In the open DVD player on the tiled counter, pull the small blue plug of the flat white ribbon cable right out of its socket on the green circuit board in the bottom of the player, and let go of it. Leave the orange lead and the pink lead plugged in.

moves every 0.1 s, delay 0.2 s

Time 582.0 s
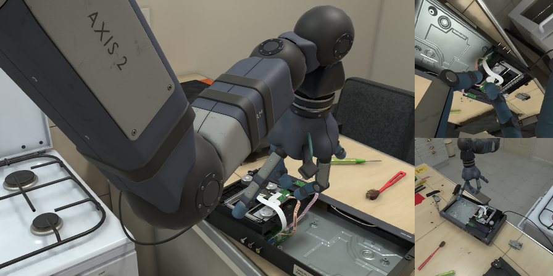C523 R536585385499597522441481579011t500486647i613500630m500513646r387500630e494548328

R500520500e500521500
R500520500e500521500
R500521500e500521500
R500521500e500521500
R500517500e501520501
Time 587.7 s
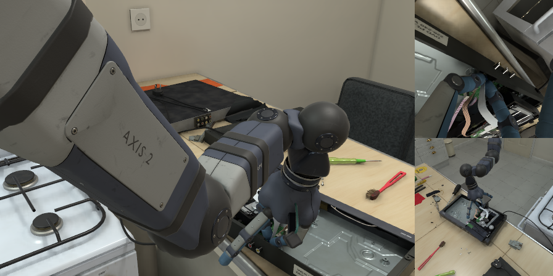C523 R531614392483595526444469577000t500492647i609500633m500506645r391500633e496562337

R500493500500500500500i499500501r501500501
R500494499
R500494499
R501496500
Ri501500500r499500500
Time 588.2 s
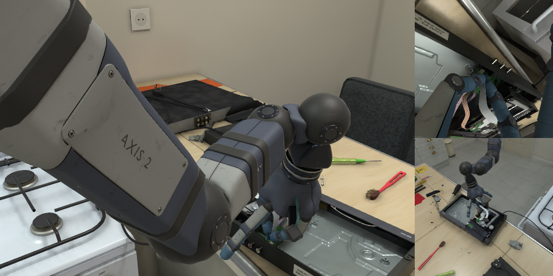C523 R531610392483595526444469577000t500492647i606500635m500506645r394500636e496563336

hold
hold
R502499499498500498500i502500498r498500498
R504500498497500497500
R507502498496500497500
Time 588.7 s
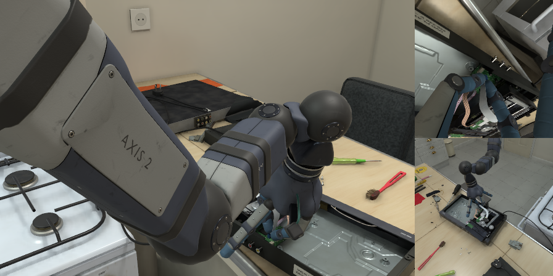C523 R531610392483595526444469577000t500492647i608500635m500506645r392500635e497563336

R509504498496500497500
R509506498496500497500
R508508498497500497500
R506508500497500498500
R504507500
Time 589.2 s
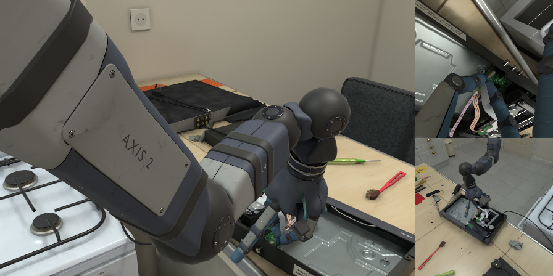C523 R535612391489598519442478579000t500492647i606500636m500506645r394500636e497563336

R502504500499500499500
hold
hold
hold
R500501499
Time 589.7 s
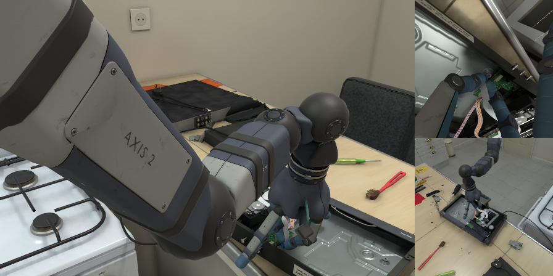C523 R537614391490598516442481579000t500492647i606500636m500506645r394500636e498562336

R500502499t500503498m500498498
Rt500497499m500504500
R499500498t500493500i510500491m500509501r490500491
R498498497t500493500m500509502
R497496496m500508502
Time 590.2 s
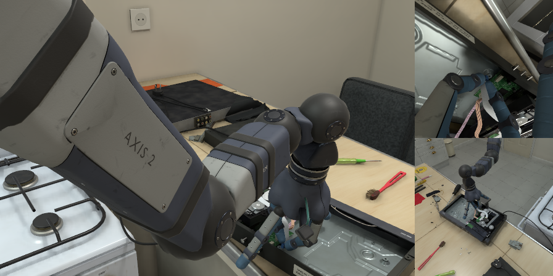C523 R537614390490598516442481579001t500491646i606500636m500507645r394500636e498562336

R496491494501500499500m500503501
R495487491t500499500i504500496m500502500r496500496
R496484489502501497500t500496500m500504500
R498483491504501495500t500492500i504500496m500508500r496500496
R499486493503501496500t500489500i504500496m500511500r496500496
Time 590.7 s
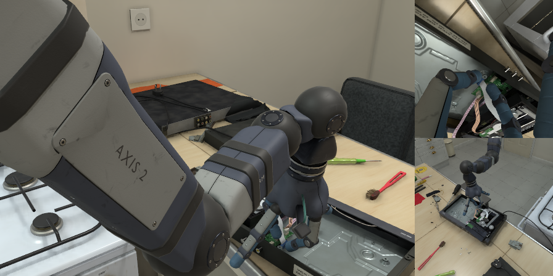C523 R535610387492598517442481579015t500484646i611500632m500516647r389500632e496565332

R501490496502501497500t500488500i504500496m500512500r496500496
R501495498t500491500m500510500
hold
hold
Ri504500496r496500496
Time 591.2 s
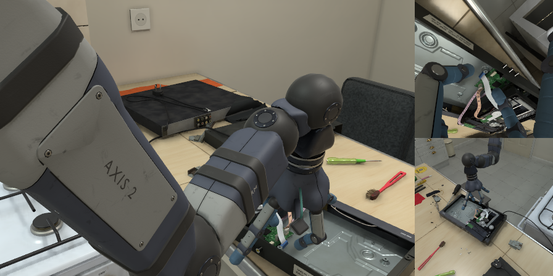C523 R535604384498598522442481579043t500470646i610500633m500529647r390500633e493569327

hold
hold
R500499501
Ri504500496r496500496
R500500501
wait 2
Ri504500496r496500496
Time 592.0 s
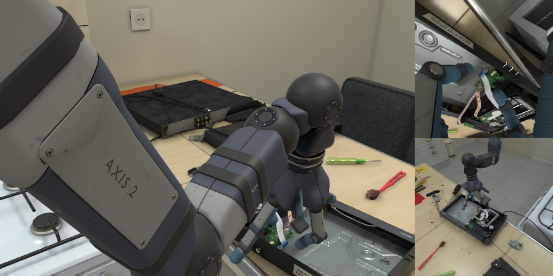C523 R535604385498598522442481579047t500469646i610500633m500531647r390500633e494568328

R500495500e500496500
R500487500e500487500
R500479500e500480500
R500475500i504500496r496500496e501478500
R500475500e501479501
R500478500e500480500
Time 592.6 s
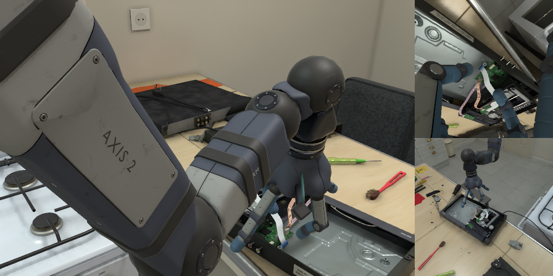C523 R535597385498598522442481579047t500469646i609500634m500531647r391500634e494564328

R500481500e500480500
R500485500i504500497e499481499
R500491500r496500497e498486499
hold
Ri504500496
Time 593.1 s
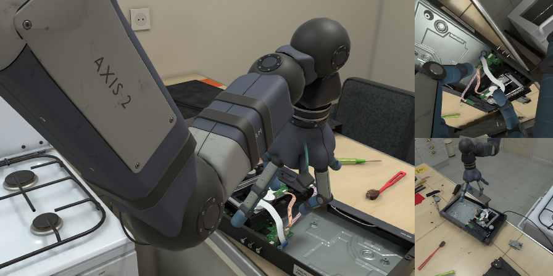C523 R535587385498598522442481579047t500469646i610500634m500531647r391500634e494552328

R500500500i504500497r496500496
Rr496500497
hold
hold
hold
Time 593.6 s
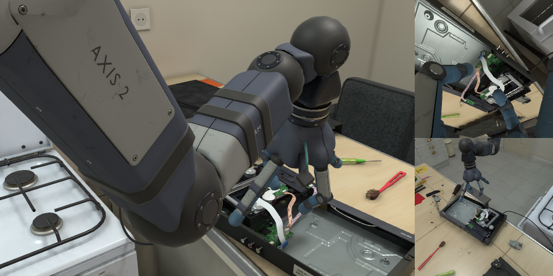C523 R535587384498598522442481579047t500469646i614500630m500531647r388500631e494551328

hold
hold
hold
hold
hold
